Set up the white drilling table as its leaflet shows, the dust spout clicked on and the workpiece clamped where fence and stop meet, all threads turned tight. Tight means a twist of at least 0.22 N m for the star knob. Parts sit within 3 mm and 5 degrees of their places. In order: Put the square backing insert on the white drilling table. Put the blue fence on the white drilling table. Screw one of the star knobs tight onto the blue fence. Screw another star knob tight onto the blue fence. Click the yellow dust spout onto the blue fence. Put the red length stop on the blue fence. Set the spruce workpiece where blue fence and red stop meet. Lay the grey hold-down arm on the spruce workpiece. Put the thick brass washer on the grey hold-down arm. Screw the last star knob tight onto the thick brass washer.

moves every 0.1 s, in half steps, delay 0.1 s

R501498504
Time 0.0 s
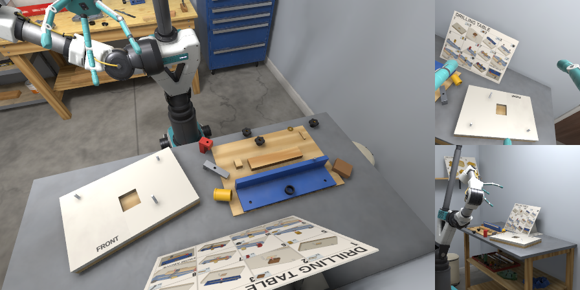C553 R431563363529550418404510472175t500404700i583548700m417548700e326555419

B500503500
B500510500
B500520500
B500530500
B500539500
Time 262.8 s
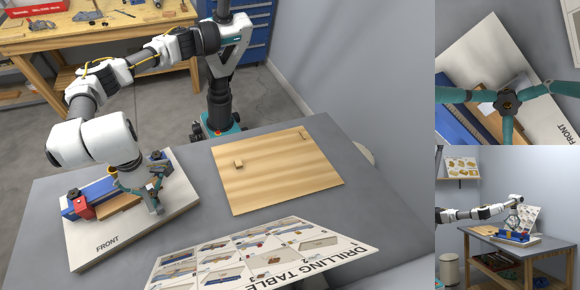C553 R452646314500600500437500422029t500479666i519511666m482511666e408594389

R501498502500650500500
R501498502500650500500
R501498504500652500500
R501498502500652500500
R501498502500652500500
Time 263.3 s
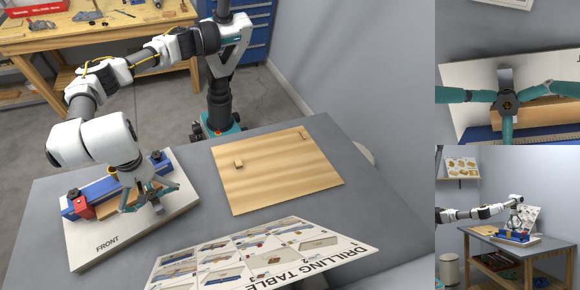C553 R452646314500600500404500529029t500479666i518511666m482510666e408594389

R501498502500650500500
R501498502500650500500
R501498502501652502500e504500499
R501498502501652502500
R501498502501652502500
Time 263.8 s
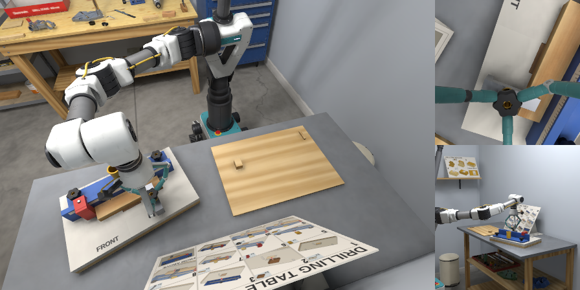C553 R452646314500600500481500598029t500479666i518511666m482511666e408594389

R501498502500650500500
R501498502498650501500
R501498502498652501500e502500499
R501498502500652500500
R501498502500652500500
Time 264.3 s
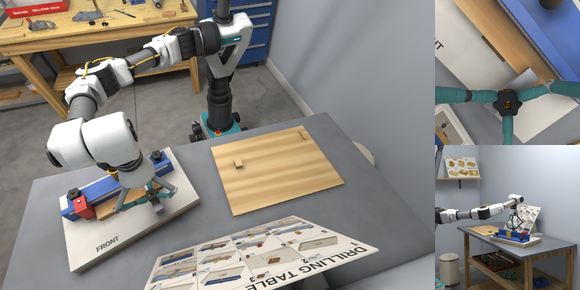C553 R452646314500600500578500563029t500479666i519511666m482511666e408594389

R501498502500652500500
R501498504500650500500
R501498504500650500500
R501498504500650500500e502498499
R501498504500644500500
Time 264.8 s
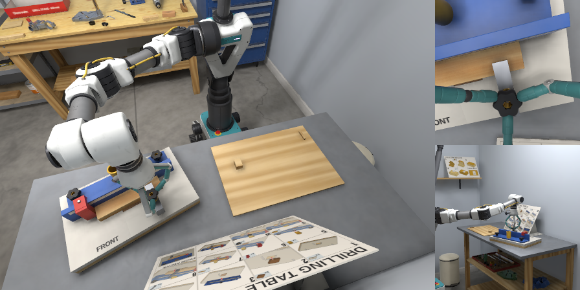C553 R452646314500600500592500461029t500479666i519511666m482511666e408594389

R501498504500604500500
hold
R501498502500522500500
hold
hold
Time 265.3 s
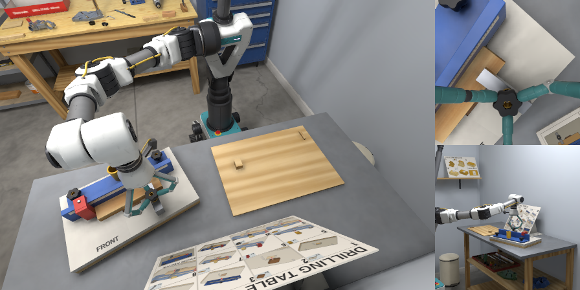C553 R452646314500600500565500424029t500479666i519511666m482511666e408594389

Ri492497497
Rt500503499i496498499m503497499
R501496504t500501500i500499500m501500500
R501494504t500499500i501500500m499501500
R501488504t500498500i501501500m499501500
R501486504500474500500t500498500i502501500m498501500
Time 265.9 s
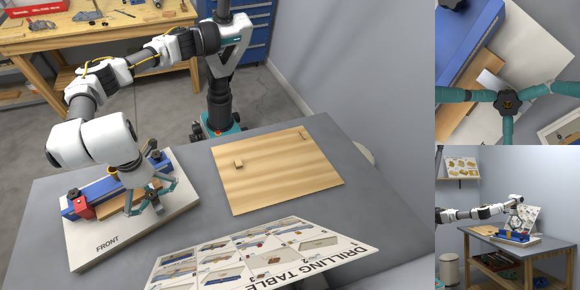C553 R452646314500600500565500424033t500477667i520512667m481512667e408594389

R501486504500428500500t500497500i502501500m498501500
R501492504500384500500t500498500
R502496501500360500500t500498500i501501500m498501500
R502496501500352500500i501501501
R502496501500350500500t500499501m498500501
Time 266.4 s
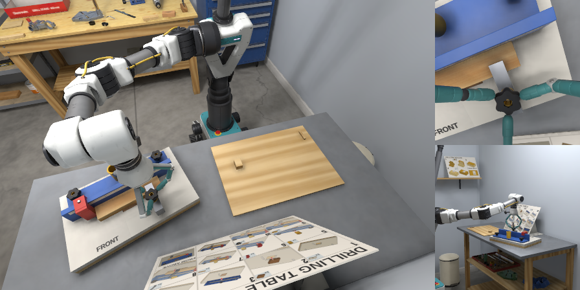C553 R452645314500600500599500488039t500474667i522513667m478513667e408594389

R501496504500350500500e502500499
R501498504500350500500
R501498504500348500500
R501496502500348500500
R501496502500348500500
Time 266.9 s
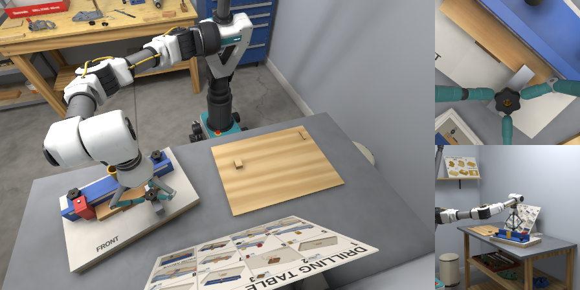C553 R452644314500600500565500576040t500473668i523514668m477513668e408593389

R501496502500348500500
R501496504500348500500e502500499
R501498504500350500500
R501496504500350500500
R501496504500348500500
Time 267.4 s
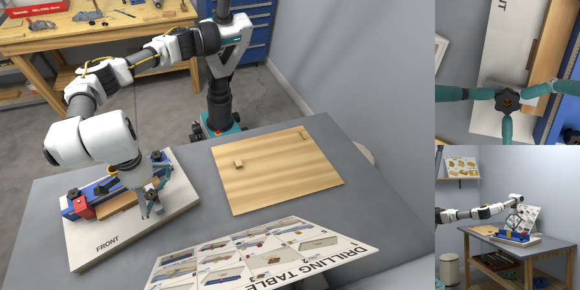C553 R452644314500600500463500593040t500473668i523514668m477513668e408593389

R501498504500348500500
R501498504500348500500e503500497
R501498502502348499500
R502496501502348499500
R502496501501348498500
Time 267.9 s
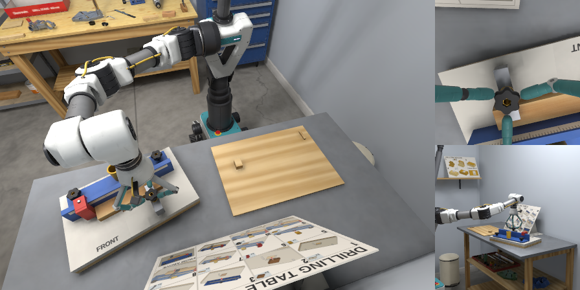C553 R452644314499600500400499499040t500473668i523514668m477513668e408593389

R501496504499350498500
R501498504499350498500
R501502504500350500500e502500499
R501506504500374500500t500505500i496497500m505498500
R501506502500420500500
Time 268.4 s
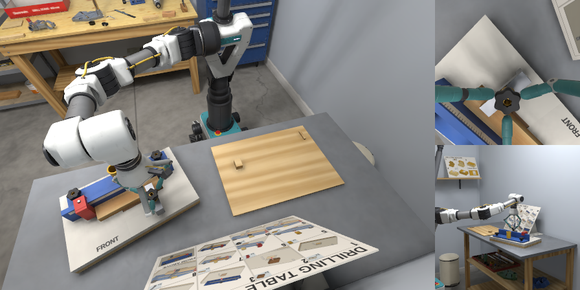C553 R452645314500600500452500412038t500475668i522513668m478512668e408593389

R501504504t500505500i496497500m505498500
Rt500501499i499499499m501499499
R501502504500524500500t500504497i496498497m504498497
R501500502500572500500t500506496i493496496m507496496
R501500502500614500500t500506497i492496497
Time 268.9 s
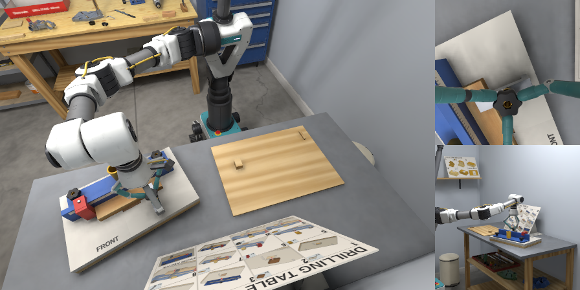C553 R452646314500600500453500412030t500479666i519511666m482511666e408594389

R501498502500638500500
R501498502500648500500
R501498502501650502500i493496497m507496497e504500499
R501498502501650502500
R501498502499650502500
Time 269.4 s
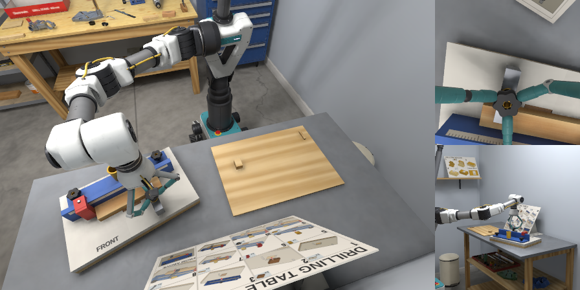C553 R452646314500600500400500494029t500479666i518510666m482511666e408594389

R501498502498652501500
R501498502498652501500
R501498502500652500500
R501498502500652500500e504498499
R501498502500652500500
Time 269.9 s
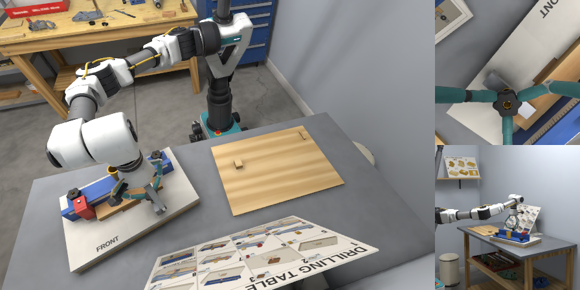C553 R452646314500600500449500586029t500479666i518511666m482511666e408594389

R501498502500652500500
R501498502500650500500
R501498502500650500500
R501498502500650500500
R501498502500652500500
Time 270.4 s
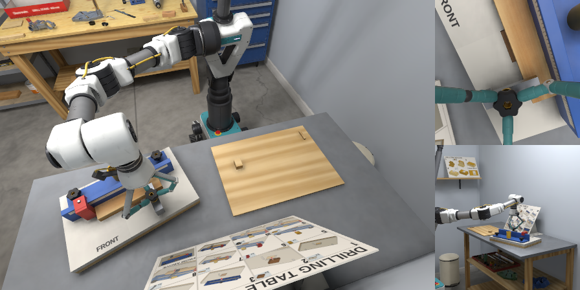C553 R452646314500600500542500591029t500479666i518511666m482511666e408594389

R501498502501652502500e504500499
R501498504501652502500
R501498502501652502500
R501498504500650500500
R501498502500650500500
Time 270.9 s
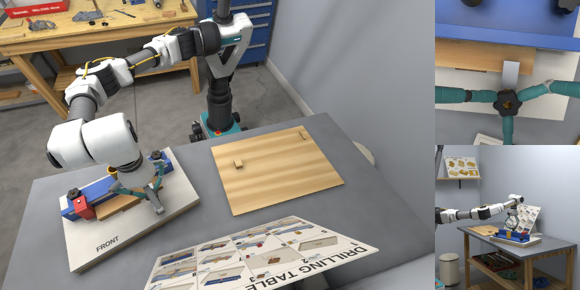C553 R452646314500600500600500493029t500479666i519511666m482511666e408594389

R501498504498650501500e503500497
R501498502500626500500
R501498504500580500500
hold
hold
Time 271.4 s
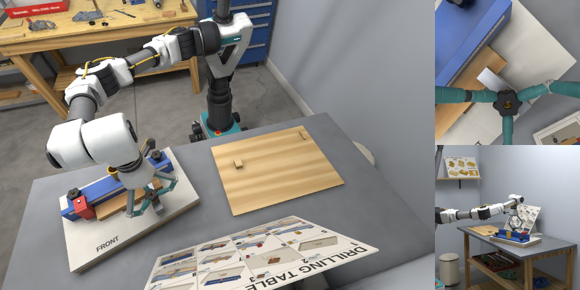C553 R452646314500600500567500426029t500479666i519511666m482511666e408594389

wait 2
Rt500504499i494497498m505496498
R501496502t500501499i498499499m502499499
R501492502t500499500i501500500m500501500
R501488502498492501500t500499500i501501500m499501500
R501486504498452501500t500498500i501501500m498501500
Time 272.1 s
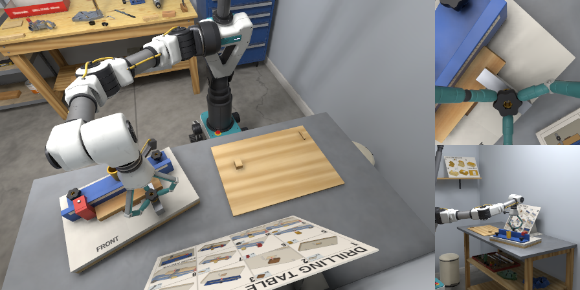C553 R452646314500600501566501425032t500478666i520511667m481512667e408594389

R501488504500406500500t500498500i502501500m498501500
R501492504500370500500t500498500m498501500
R502496501500356500500t500498500i502501500m498501500
R502496501500350500500m498501500e504496499
R501496504500350500500
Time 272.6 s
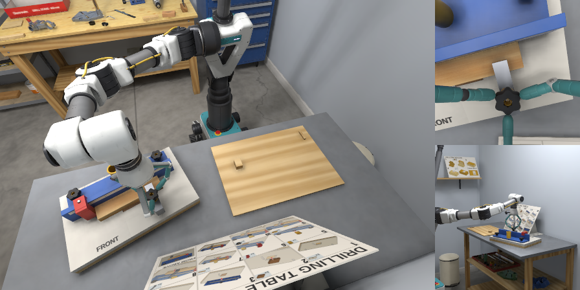C553 R452645314500600500600500501039t500474666i523513667m478513667e408594389

R501496504500348500500t500499501m499500501
R501496504500348500500
R501498504500348500500
R501498504500350500500
R501496504500350500500
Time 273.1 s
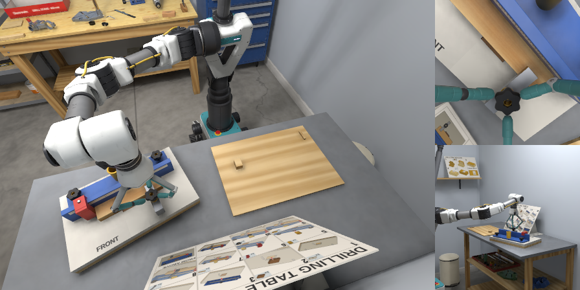C553 R452645314500600500546500589040t500473667i523513667m477513668e408593389

R501496502500348500500i501500501
R502496501500348500500
R502498501500348500500e504496499
R501498504500348500500
R501496504500348500500
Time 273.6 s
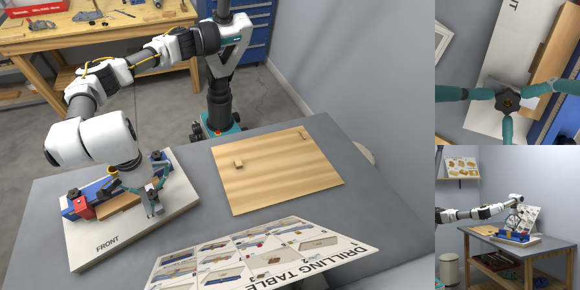C553 R452645314500600500442500582041t500473667i524513668m477513668e408593389

R501496504500350500500
R501496502500350500500
R501498504500348500500
R501496504500348500500
R501496504502348499500
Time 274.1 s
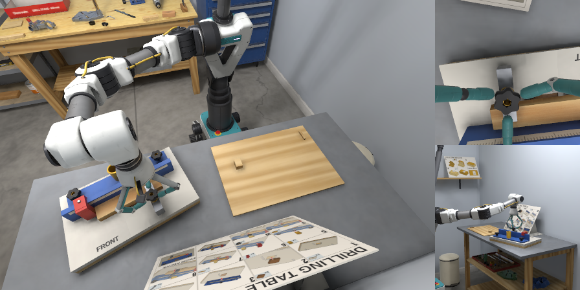C553 R452645314499600500400499497041t500473667i524513668m477513668e408593389

R501496502502348499500
R501500502502348499500e504498499
R501504502500358500500t500503500i497499500m502498500
R501506504500398500500t500505500i495498500m504497500
R501506504500444500500t500505500i495498500m504497500
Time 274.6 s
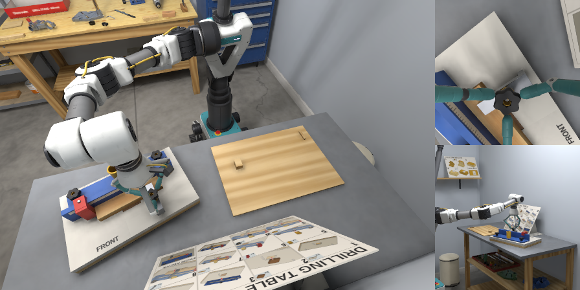C553 R452645314499600500459500409035t500476667i521512668m479512668e408593389

Rt500501500i495497500m505498500
R501502504t500499500i500500499m501500500
Rt500510495i490494494m510495494
Rt500519489i479488487m520488487
Rt500525484i472484481m527484481
